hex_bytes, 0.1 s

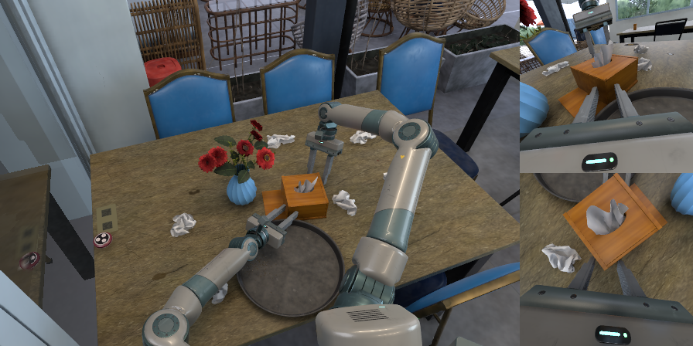R 206 994 935, -14 93 -34, -78 11 61, 53. L 93 1006 784, 58 28 76, 79 0 -61, 39. Camera 1055, -1 72 70, 100 1 0

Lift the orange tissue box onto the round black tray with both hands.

8008028008178057F0A8B7FE8067FE800800800C50
